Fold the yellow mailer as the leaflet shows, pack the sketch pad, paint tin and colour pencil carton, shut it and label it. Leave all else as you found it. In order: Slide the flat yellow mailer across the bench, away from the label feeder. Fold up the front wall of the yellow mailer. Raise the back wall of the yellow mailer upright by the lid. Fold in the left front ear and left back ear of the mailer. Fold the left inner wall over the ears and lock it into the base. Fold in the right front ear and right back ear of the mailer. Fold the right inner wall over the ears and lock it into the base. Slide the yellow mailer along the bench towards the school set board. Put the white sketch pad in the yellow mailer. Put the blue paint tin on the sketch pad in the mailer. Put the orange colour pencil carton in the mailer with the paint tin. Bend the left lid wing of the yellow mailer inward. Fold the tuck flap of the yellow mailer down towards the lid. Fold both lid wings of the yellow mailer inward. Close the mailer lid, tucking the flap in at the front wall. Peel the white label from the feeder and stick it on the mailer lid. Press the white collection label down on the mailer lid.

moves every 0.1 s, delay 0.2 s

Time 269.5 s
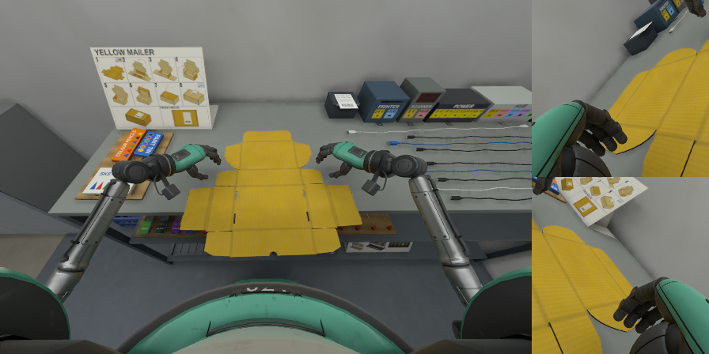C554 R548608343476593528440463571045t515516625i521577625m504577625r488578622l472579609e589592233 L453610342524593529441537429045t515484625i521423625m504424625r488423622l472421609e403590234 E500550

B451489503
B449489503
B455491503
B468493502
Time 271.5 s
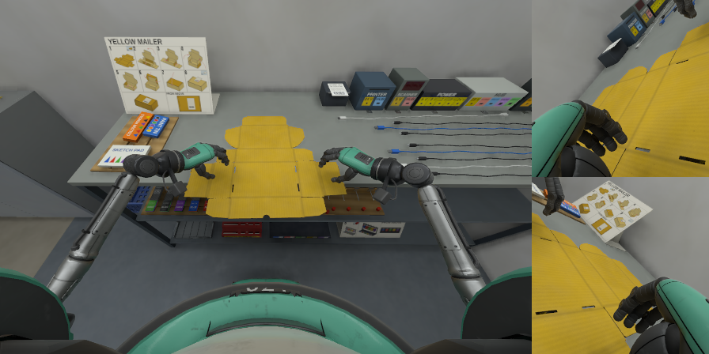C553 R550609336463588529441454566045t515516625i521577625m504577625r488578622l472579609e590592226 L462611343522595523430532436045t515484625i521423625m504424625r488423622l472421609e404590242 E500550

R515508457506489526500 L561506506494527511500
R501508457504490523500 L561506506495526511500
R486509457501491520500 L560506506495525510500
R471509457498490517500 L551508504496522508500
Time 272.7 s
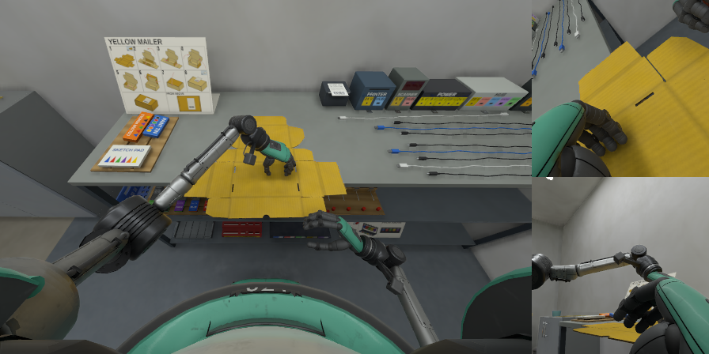C553 R526620290404527501479423560045t515516625i521577625m504577625r488578622l472579609e570594203 L510621346500600501400500498046t515485625i521423625m504424625r488423622l472421609e435581283 E500550

R460529522492497506500e494514539 Lt500497499m500499500
R465524538e489515547 Lt500496499
R469515542e484512546
R480506531 Li500499501
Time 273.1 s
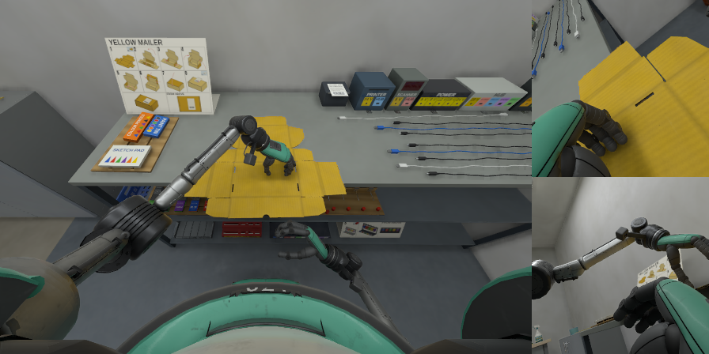C553 R508631290401508491487433573045t515516625i521577625m504577625r488578622l472579609e567598212 L510621346500600501400500498047t515485624i521424625m504424625r488423622l472421609e435581284 E500550

R492502513 Lt499495501
Ri500501500 Lt499494501
R501500501500500500500
Lt499494500i500499500
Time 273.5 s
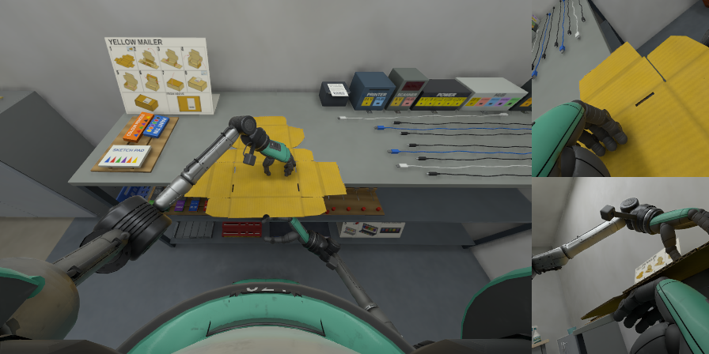C553 R499635301401508490487433574045t515516625i521576625m504577625r488578622l472579609e562601225 L510621346501600501400501498047t515485624i521424625m504423625r488423622l472421609e435581283 E500550

R500500502 L499512500
hold
Lt499493499
hold
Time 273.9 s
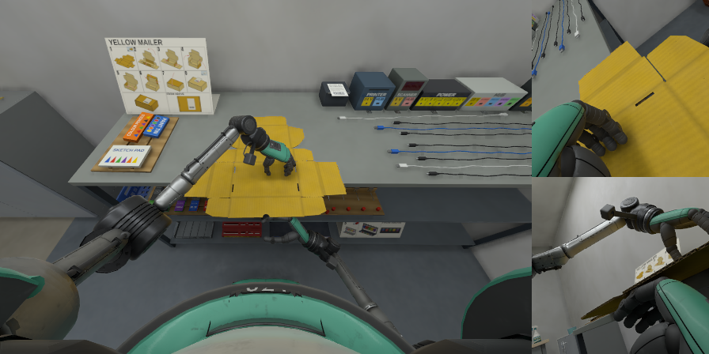C553 R499635301401508490487433573045t515516625i521577625m504577625r488578622l472579609e562601225 L509621346500600501400500498046t515485625i521423625m504423625r488423622l472421609e435581284 E500550

R501500502
Ri501501500
Lt499492499
hold
Ri500501500
Lt499491499
R502495502496500500500
R503486501489501500500 L499512500i500499501
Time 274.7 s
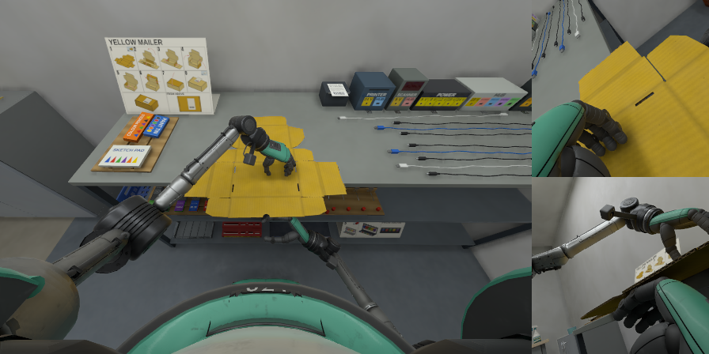C553 R499635301401508490487433573045t515516625i521577625m504577625r488577622l472579609e562601225 L509621346500600501400500498047t515485624i521423625m504423625r488423622l472421609e435581283 E500550

R504478500483501500500
R504474498480501500500 Lt499491500
R503472499479500500500
R503471500479500500500i501503500
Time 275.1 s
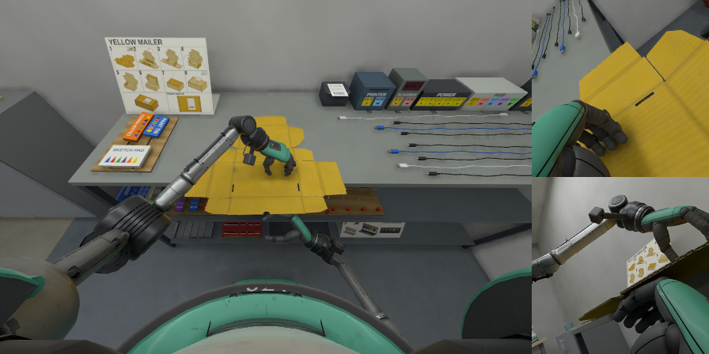C553 R500629301401507489487447584044t515516625i521575625m504577625r488578622l472579609e565600219 L510621346501600501400501498043t515481624i521423626m504423625r488423622l472421609e435581283 E500550

R503471503479500500500e530488486 Lt499495500
R503470505479500500500i501503500e534486493 Lt499496500
R502471508479500500500i501503500e536486501
R502473513479500500500 Lt499497500
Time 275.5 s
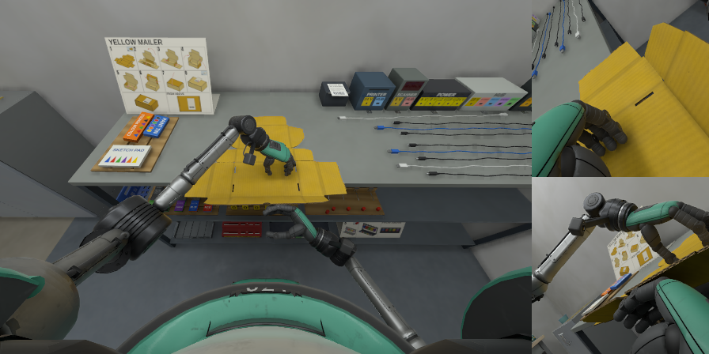C553 R501618300401503488487474596045t515516625i521577625m504576625r488578622l472579609e575595211 L509621346500600501400500498043t515481624i521423626m504423625r488423622l472421609e435581284 E500550

R502477518479500500500i501500500
R501478522479500500500i500498500m501503501 L499513500499500500500t500498499
R501481524479500499500m501504501 Li501500499
R500484526479500499500m502504500
